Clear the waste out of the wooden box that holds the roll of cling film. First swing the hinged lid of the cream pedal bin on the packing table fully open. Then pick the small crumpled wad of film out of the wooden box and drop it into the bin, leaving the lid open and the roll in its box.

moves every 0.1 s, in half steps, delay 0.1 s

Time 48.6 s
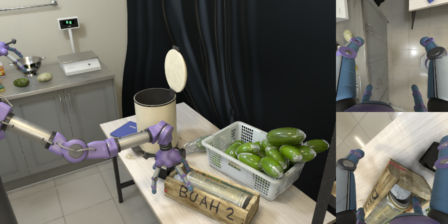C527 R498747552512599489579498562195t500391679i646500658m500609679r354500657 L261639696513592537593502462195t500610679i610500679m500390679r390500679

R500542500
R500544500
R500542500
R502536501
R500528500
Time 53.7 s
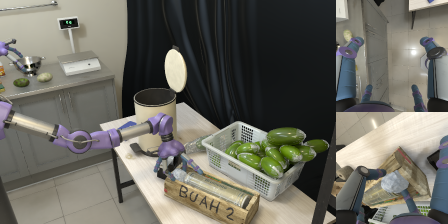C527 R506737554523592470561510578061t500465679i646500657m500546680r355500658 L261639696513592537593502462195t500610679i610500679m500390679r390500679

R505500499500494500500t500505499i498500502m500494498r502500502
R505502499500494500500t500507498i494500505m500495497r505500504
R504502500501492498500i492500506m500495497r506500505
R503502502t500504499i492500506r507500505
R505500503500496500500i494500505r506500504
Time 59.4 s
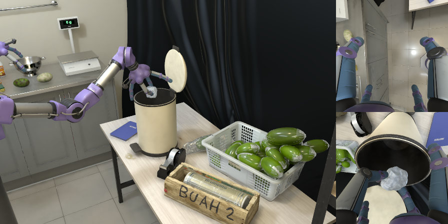C527 R473669660544587524497475597045t500472678i627500672m500538678r374500672 L261639696513592537593502462195t500610679i610500679m500390679r390500679

hold
Rt500499500i501500499m500498499r498500499
Rt500489501i509500494m500506500r491500494
Rt500478501i515500489m500514501r484500489
Rt500477500i517500487m500515501r484500488
Rt500484500i511500492m500512501r489500491
Rt500493500m500506500
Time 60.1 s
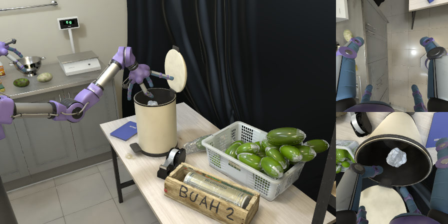C527 R473669660544587524497475597086t500447679i644500659m500552679r357500660 L261639696513592537593502462195t500610679i610500679m500390679r390500679

Ri502500499r496500496
hold
hold
Rr496500496
Ri502500498
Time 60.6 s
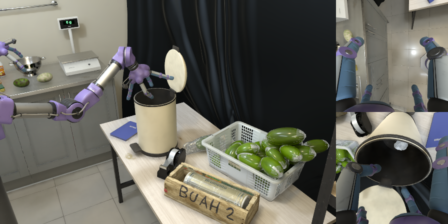C527 R473669660544587524497475597090t500445679i644500659m500555679r357500660 L261639696513592537593502462195t500610679i610500679m500390679r390500679

hold
Rr497500497
hold
hold
hold
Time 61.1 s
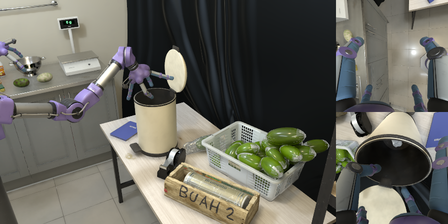C527 R473669660544587524497475597090t500445679i644500659m500555679r358500661 L261639696513592537593502462195t500610679i610500679m500390679r390500679

Rr497500497
hold
hold
Rr497500497
hold
R498492499r497500497
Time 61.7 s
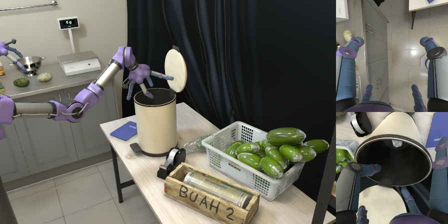C527 R473669660544587524497475597090t500445679i644500659m500555679r359500662 L261639696513592537593502462195t500610679i610500679m500390679r390500679

R496482495r497500497
R494464490r497500497
R494452483r494500494
R503458467502498501500
R518476450505496503500
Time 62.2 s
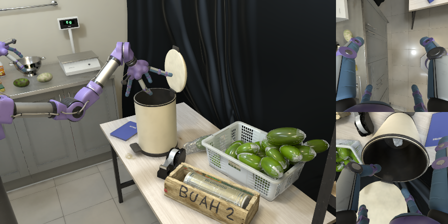C527 R472660656544586525496474597090t500445679i644500659m500555679r360500663 L261639696513592537593502462195t500610679i610500679m500390679r390500679

R532500433507494504500
R544518422507494504500
R548532415507494504500
R550540411509496505500
R549544413510498503500
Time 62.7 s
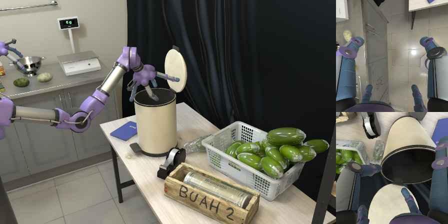C527 R483665635539586533493468594090t500445679i644500659m500555679r360500663 L261639696514592537593501462195t500610679i610500679m500390679r390500679

R549546413508498502500
R547552416508500502500
R544556417508500502500
R539562418508502502500
R534566418508504502500
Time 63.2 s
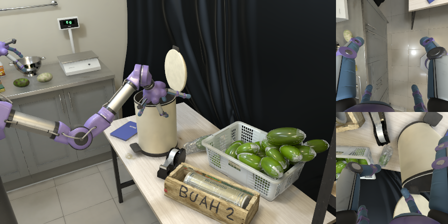C527 R495679613538584539493461592090t500445679i644500659m500555679r360500663 L261639696514592537593501462195t500610679i610500679m500390679r390500679

R531568421506504501500
R526568420505504503500
R520570419503504502500
R517570417502504504500
R512568417502506504500
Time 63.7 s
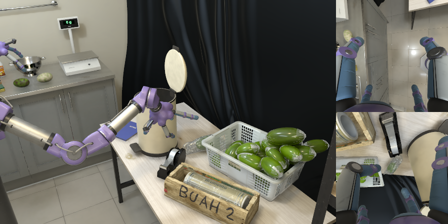C527 R501698592537583541498457590090t500445679i644500659m500555679r360500663 L261639696514592537593501462195t500610679i610500679m500390679r390500679

R510568416501506505500
R506568415501506505500
R503566413501506505500
R499564411501506505500
R497564410500506507500
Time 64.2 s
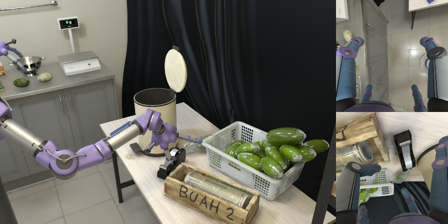C527 R503715569536584540505456589090t500445679i644500659m500555679r360500663 L261639696514592537593501462195t500610679i610500679m500390679r390500679

R495562414499508506500
R495556418499508506500
R495544434499506506500
R497530454
R497516477
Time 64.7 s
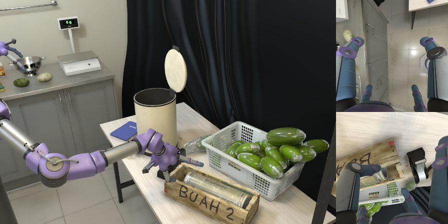C527 R502729551533586538512456589090t500445679i644500659m500555679r360500663 L261639696514592537593501462195t500610679i610500679m500390679r390500679

hold
hold
hold
R502508501
R502518501
R502534504
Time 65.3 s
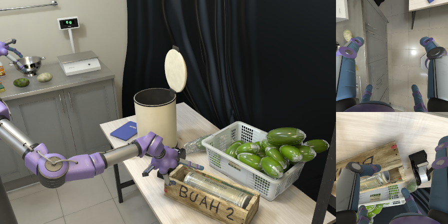C527 R502731550533587538512457589090t500445679i644500659m500555679r360500663 L261639696513592537593502462195t500610679i610500679m500390679r390500679

R503544506
R506542513
R510532518
R515518530499496497500
R521516543498492496500
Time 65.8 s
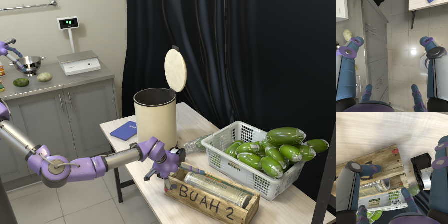C527 R504739553533587536511458590091t500443679i644500659m500555679r360500663 L261639696513592537593502462195t500610679i610500679m500390679r390500679

R525506556497488494500 L502500501
R525502559498484492500
R528504558496484491500t500503500
R530504555495484492500t500504500
R531502553495484492500
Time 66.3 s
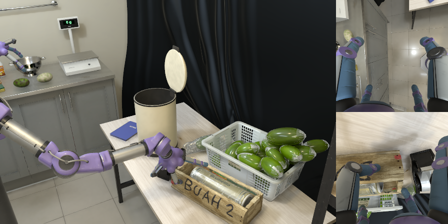C527 R510741567533587537498462592091t500443679i644500659m500555679r360500663 L261639696513592537593502462195t500610679i610500679m500390679r390500679

R530502548496484491500t500504500
R523500537498488492500
R516500524499494495500 L500500500
R509500512
R506498506
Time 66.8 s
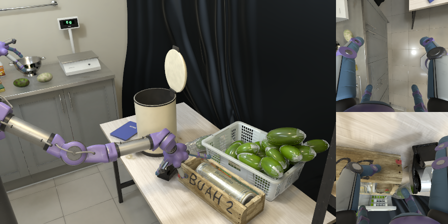C527 R515741574533587537489465593090t500445679i644500659m500555679r360500663 L261639696513592537593502462195t500610679i610500679m500390679r390500679

R503498502501498498500
hold
Rt500502499
R500496500t500490499m500511500
R497494498t500478499m500520500
R490484489t500476499
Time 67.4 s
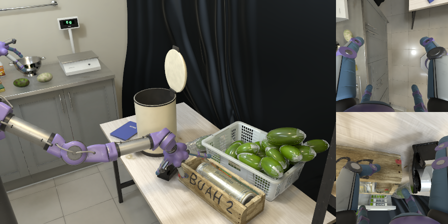C527 R514740575533587537488465593109t500435679i644500659m500564679r360500663 L261639696513592537593502462195t500610679i610500679m500390679r390500679

R484470484t500488500
R479450481t500499500
R478432482
R478414482
R476404481
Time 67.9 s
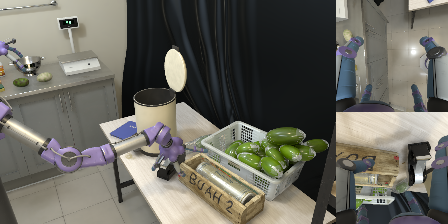C527 R509726570534586537488465593130t500424678i644500659m500574679r360500663 L261639696513592537593502462195t500610679i610500679m500390679r390500679

R474402480
R477402480
R481416484
R487440487
R492468493
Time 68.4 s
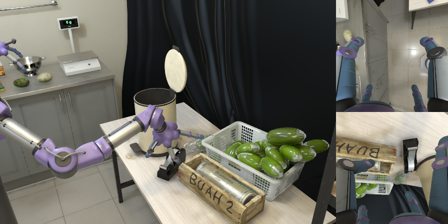C527 R504704566534586537488465593130t500424678i644500659m500575679r360500663 L261639696513592537593502462195t500610679i610500679m500390679r390500679

R498488496
hold
hold
hold
hold
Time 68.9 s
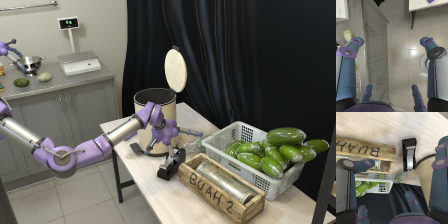C527 R503702565533587537488465593130t500424678i644500659m500575679r360500663 L261639696513592537593502462195t500610679i610500679m500390679r390500679

hold
hold
hold
hold
hold
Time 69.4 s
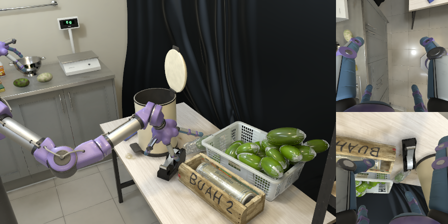C527 R503702565533586537488465593130t500424678i644500659m500575679r360500663 L261639696513592537593502462195t500610679i610500679m500390679r390500679

done
